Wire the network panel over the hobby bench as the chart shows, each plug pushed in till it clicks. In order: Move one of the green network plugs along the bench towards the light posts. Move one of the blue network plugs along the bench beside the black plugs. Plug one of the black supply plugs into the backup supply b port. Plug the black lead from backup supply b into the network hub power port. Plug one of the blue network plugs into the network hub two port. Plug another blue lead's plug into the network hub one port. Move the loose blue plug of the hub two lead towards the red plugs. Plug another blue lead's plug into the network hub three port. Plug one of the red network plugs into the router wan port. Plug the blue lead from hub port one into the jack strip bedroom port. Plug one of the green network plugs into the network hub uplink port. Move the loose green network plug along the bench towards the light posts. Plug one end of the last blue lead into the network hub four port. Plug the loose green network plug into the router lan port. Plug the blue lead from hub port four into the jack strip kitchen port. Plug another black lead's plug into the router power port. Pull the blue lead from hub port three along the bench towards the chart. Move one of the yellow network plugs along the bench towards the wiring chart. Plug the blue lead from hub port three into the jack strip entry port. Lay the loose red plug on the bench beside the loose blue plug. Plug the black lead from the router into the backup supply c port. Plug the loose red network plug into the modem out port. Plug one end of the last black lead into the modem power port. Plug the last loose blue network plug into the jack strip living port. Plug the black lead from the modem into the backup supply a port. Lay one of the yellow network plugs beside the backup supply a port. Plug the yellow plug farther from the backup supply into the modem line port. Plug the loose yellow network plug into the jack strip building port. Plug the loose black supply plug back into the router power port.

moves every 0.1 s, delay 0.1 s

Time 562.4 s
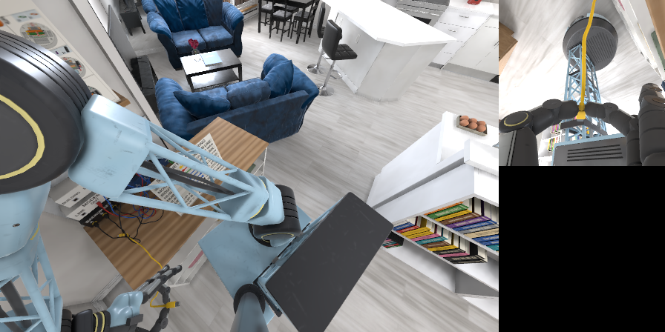C557 R432672233548587513484494599008t500483657i530603674m500514660r470595676e444524283

R469513503498479505500
R463516504498475506500e483514493
R458517505498472506500e483515494
R457516505497471506500e486513495
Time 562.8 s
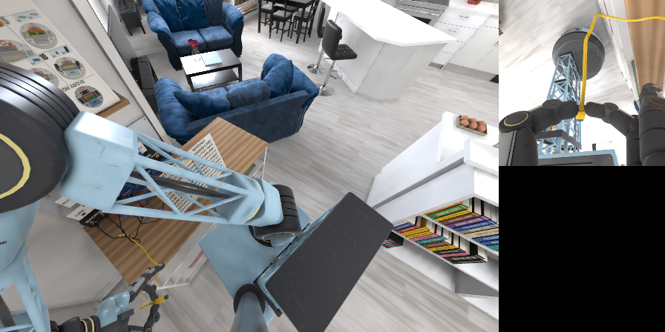C557 R418678235535590524453495588008t500483657i530603674m500514660r470595676e437530280

R457514505497470505500e487512497
R457513506497470505500
R456513506497470504500
R455511506497470503500
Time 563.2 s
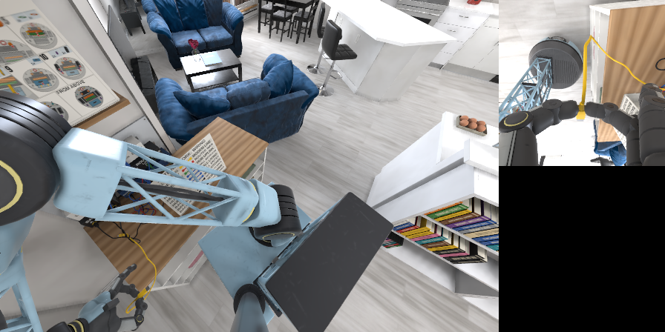C557 R399685238517593532420495560008t500483657i530603674m500514660r470595676e431535280

R455510508497470502500
R455509509497471502500
R455508510498471502500
R455506511499471502500e489512515
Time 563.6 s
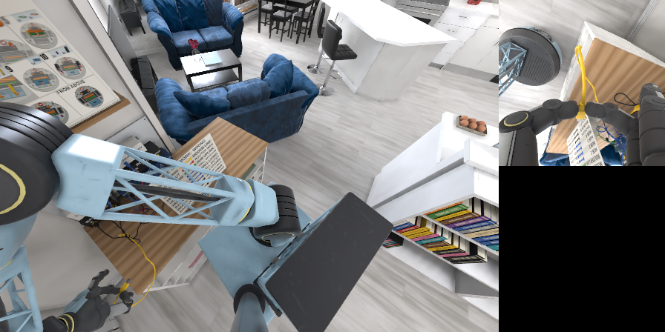C557 R379689242502595532402495520008t500483657i530603674m500514660r470595676e426540283

R455506513499471501500e488513518
R454507517500472501500
R454507519501473501500
R456507521501474501500
